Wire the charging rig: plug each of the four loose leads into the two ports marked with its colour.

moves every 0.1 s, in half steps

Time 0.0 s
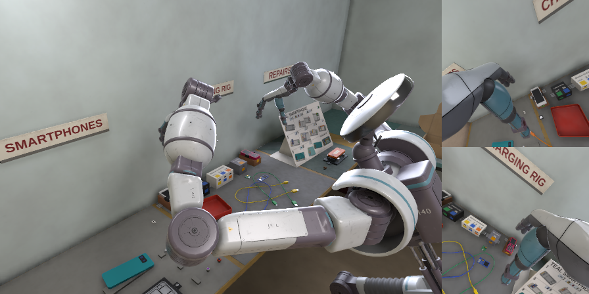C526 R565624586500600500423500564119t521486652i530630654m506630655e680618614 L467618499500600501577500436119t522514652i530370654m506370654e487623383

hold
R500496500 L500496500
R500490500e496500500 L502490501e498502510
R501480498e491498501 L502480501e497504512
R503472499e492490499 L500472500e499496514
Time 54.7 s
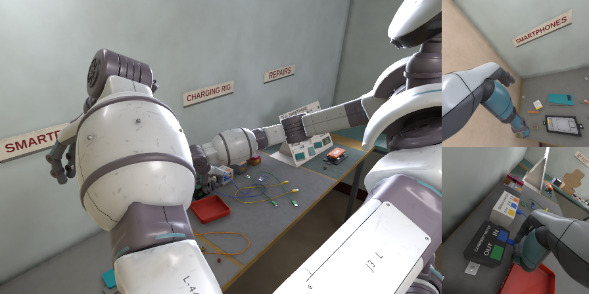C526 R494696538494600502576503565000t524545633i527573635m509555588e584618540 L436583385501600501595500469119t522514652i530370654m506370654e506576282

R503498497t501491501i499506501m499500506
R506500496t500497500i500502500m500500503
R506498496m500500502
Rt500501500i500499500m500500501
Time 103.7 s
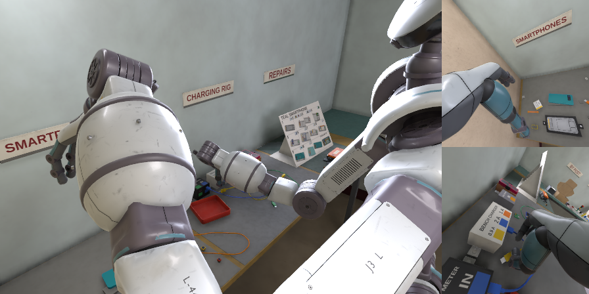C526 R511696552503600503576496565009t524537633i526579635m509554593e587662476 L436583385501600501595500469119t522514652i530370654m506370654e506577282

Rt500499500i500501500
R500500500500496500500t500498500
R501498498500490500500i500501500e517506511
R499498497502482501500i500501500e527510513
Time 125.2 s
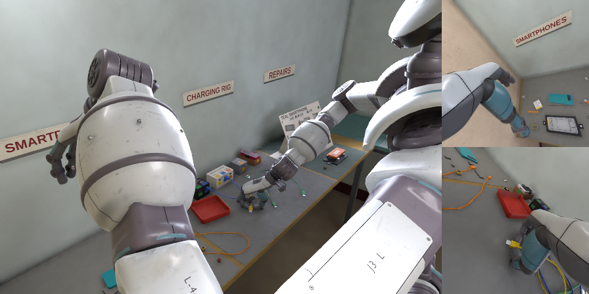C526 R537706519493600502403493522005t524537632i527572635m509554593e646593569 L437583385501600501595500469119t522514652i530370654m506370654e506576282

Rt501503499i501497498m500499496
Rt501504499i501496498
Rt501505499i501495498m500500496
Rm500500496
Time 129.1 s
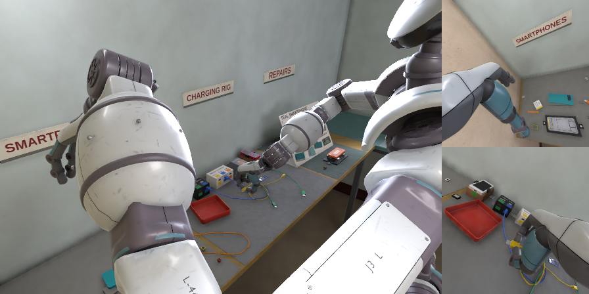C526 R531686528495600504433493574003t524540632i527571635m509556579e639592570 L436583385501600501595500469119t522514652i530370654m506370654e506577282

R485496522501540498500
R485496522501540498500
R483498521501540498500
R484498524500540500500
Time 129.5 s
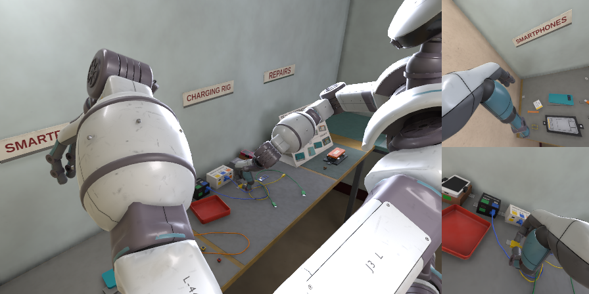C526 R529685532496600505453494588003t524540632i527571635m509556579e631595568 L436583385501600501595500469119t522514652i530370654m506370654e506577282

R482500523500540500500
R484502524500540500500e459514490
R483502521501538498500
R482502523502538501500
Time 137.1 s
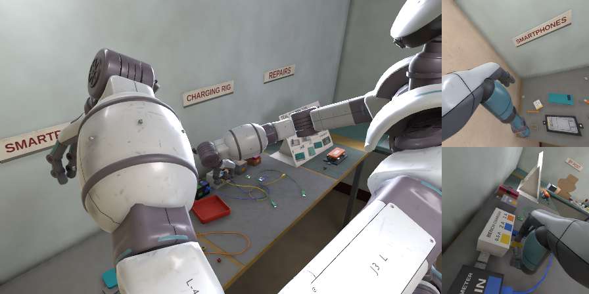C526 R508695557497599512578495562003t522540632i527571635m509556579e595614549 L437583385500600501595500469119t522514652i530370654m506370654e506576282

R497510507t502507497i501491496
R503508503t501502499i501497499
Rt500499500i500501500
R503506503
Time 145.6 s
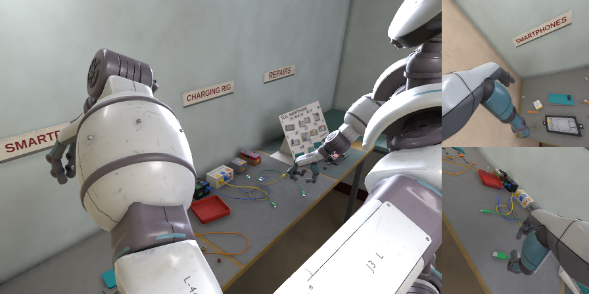C526 R602692551493600503403493525019t524531634i525585635m509554592e706555556 L437583385501600501595500469119t522514652i530370654m506370654e506577282

R516528487498482499500
R509518493498490499500
hold
hold
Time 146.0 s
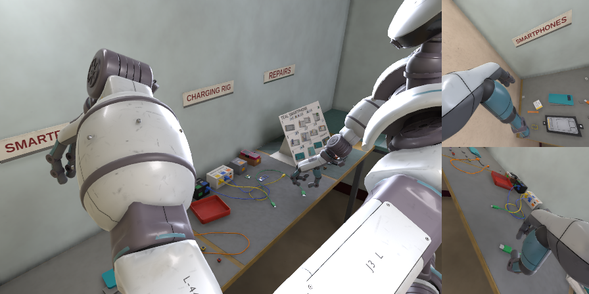C526 R604696549494600502401493516019t524531634i525585635m509554592e705556557 L436583385501600501595500469119t522514652i530370654m506370654e506577282

hold
hold
R500506500
R501514498500498500500
R501528498499496502500
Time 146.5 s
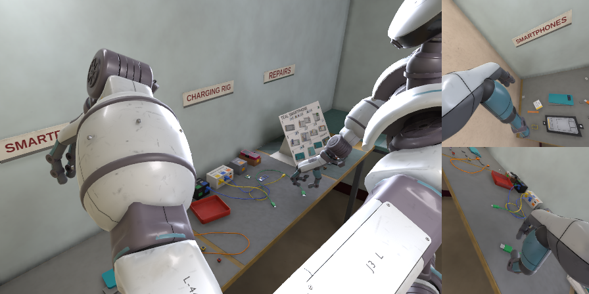C526 R604697549494600501401494516019t524531634i525585635m509554592e705557557 L436583385501600501595500469119t522514652i530370654m506370654e506577282

R499538497499494502500
R501538498500494500500
R501532498
R500524500
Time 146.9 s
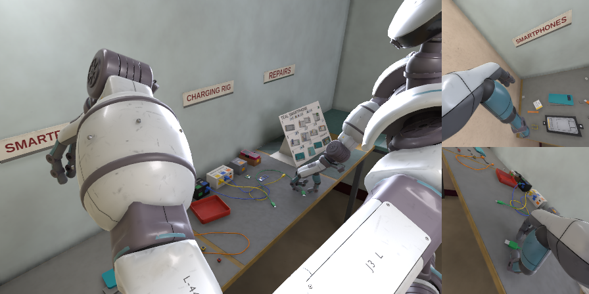C526 R604704549493600501401493512019t524531634i525586635m509554592e701561559 L436583386501600501595500469119t522514652i530370654m506370654e506577282

R500518500
R500510500
R500508500
hold
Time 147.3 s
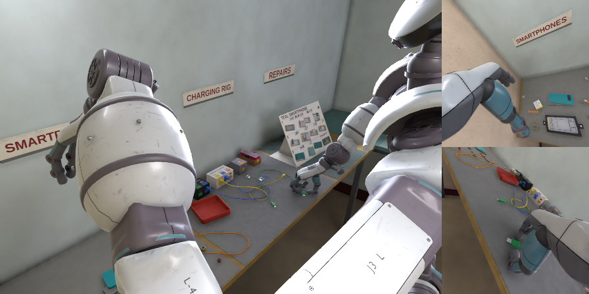C526 R604706549493600501401493512018t524532632i525585635m509554592e700562560 L437583385501600501595500469119t522514652i530370654m506370654e506576282

hold
hold
Rt500502502i500496500
Rt500504501i501495500
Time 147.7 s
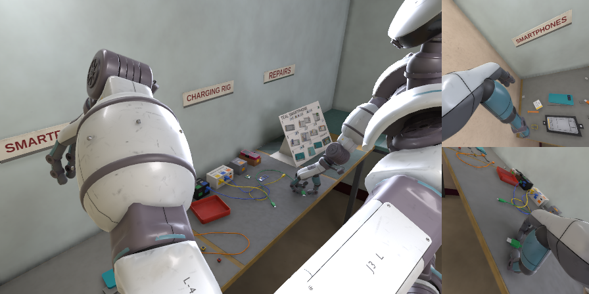C526 R604706549494600501401494512017t524532632i525585635m509554592e700562560 L436583385501600501595500469119t522514652i530370654m506370654e506577282

Ri501495500
Ri501495500
Ri500495500
Rt500502501i500495500
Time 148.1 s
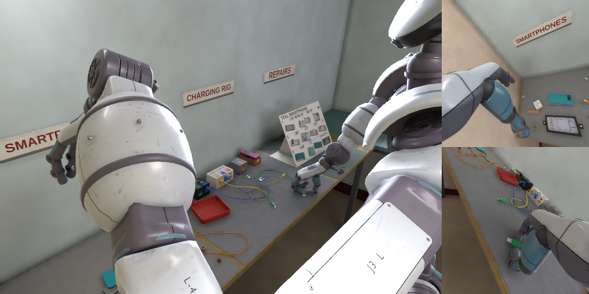C526 R605706549494600501401494512010t524535632i526578635m509554592e700562560 L437583385501600501595500469119t522514652i530370654m506370654e506577282

Rt500503501i500495500
Rt500503501i501495500
Rt500503501i501496500
Rt500500501i500500501
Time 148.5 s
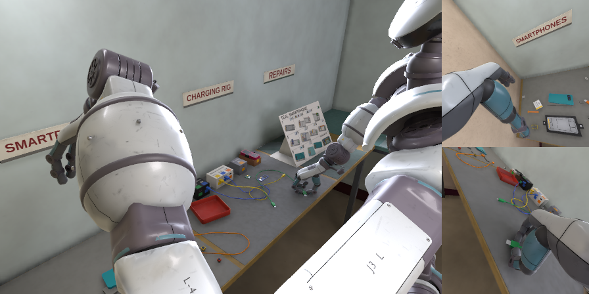C526 R604706549493600501401493512005t524538632i527572635m509554592e700562560 L437583385501600501595500469119t522514652i530370654m506370654e506577282

Ri500499499
Rt500502500i500497499m500500497
Rt501504499i501496498m500499496
Rm500500496
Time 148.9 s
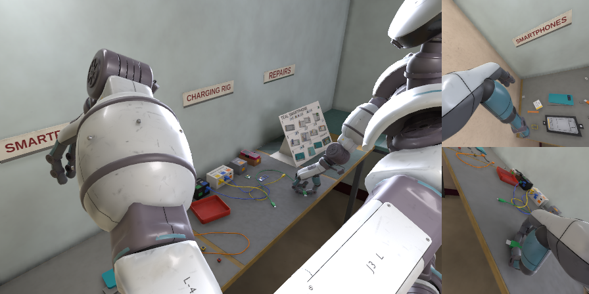C526 R604706549493600501401493512004t524538632i527571635m509554589e700562560 L437583385501600501595500469119t522514652i530370654m506370654e506577282

Rt501505499i501495498m500500496
Rm500500496
Rm500500496
Rm500500496
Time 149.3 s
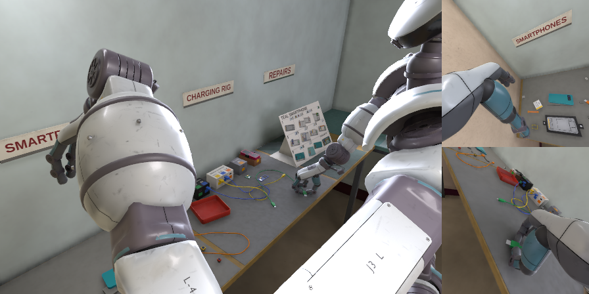C526 R604706549493600501401493512004t524539632i528571634m509554584e700562560 L437583385501600501595500469119t522514652i530370654m506370654e506577282

hold
Rm500500496
hold
hold
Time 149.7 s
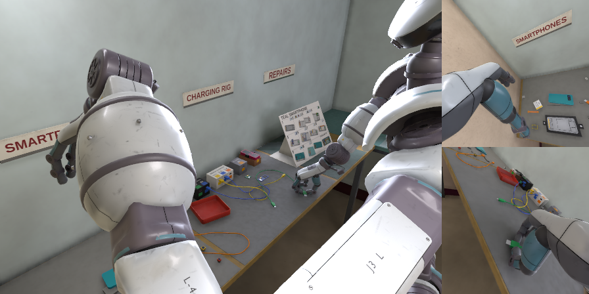C526 R604706549493600501401493512004t524539632i528571634m509554580e700562560 L437583385501600501595500469119t522514652i530370654m506370654e506577282

Rm500501499
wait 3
R498500499
R498494499
R497480501
R499460502
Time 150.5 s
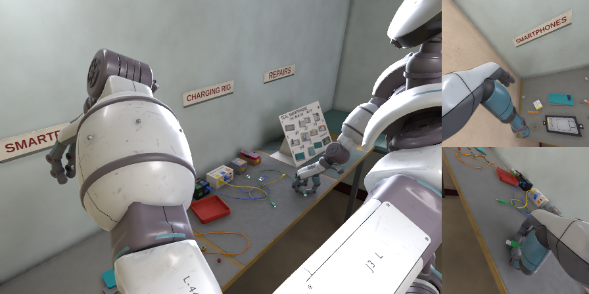C526 R604705549493600501401493512004t524539632i527571635m509555579e701562559 L436583386501600501595500469119t522514652i530370654m506370654e506577282

R502454501
R501460498
R501476498
hold
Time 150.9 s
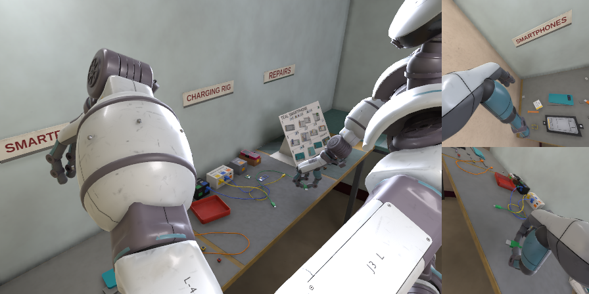C526 R604697549493600501401493512004t524539632i527571635m509555579e705557557 L437583385501600501595500469119t522514652i530370654m506370654e506576282

hold
R499500502
hold
R500498500t501506499i501494498
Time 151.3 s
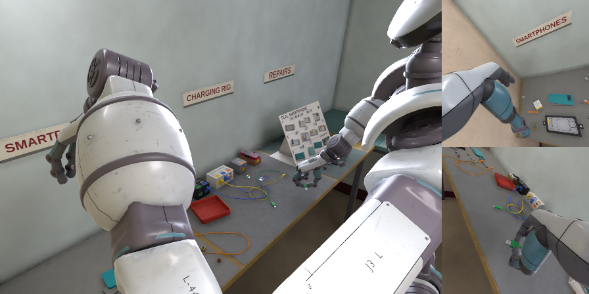C526 R604697549493600501401493512004t524539632i527571635m509555579e705557557 L436583386501600501595500469119t522514652i530370654m506370654e506577282

R501492507500502500500t501509497i501491496
R501482518500504500500t501510497
R501464535500508500500t501511496i502490495
R499448551500510500500
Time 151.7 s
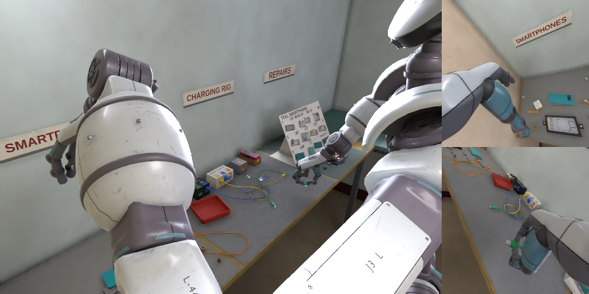C526 R604694551493600501401493514003t524539632i527571635m509555579e707554556 L436583385501600501595500469119t522514652i530370654m506370654e506577282

R497432568500514500500
R491422576500516500500
R483418581498518499500
R474420582498516499500e487440499
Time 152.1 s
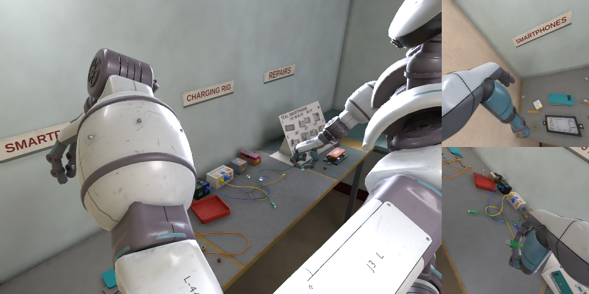C526 R603678567493600502403493525003t524540632i528571635m509555579e708542554 L437583385501600501595500469119t522514652i530370654m506370654e506577282

R467420582500518500500e480446501
R462418579501518503500e473444502
R458420572504520501500e468444504
R448416570505520504500
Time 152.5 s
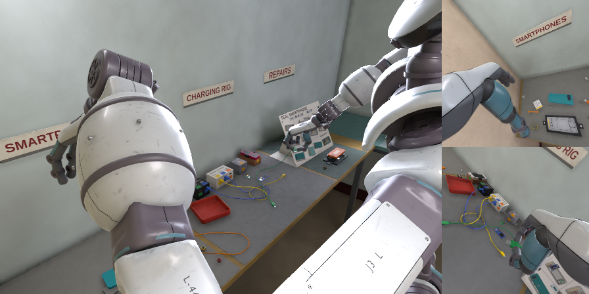C526 R595662583493600503407493537003t524540632i528571635m509555579e702530555 L437583386501600501595500469119t522514652i530370654m506370654e506577282

R442414563507520505500
R443418557507522505500
R436416546509522506500
R432412535510524508500
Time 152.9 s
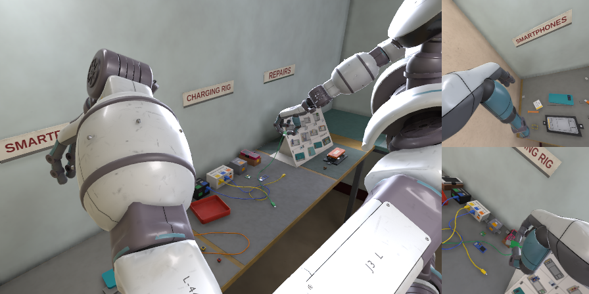C526 R583645594491599508414488550003t524540632i528571635m509555579e698523555 L436583385501600501595500469119t522514652i530370654m506370654e506577282

R426410518513524512500
R425412500514524514500
R425414483515524517500
R426416468514526519500
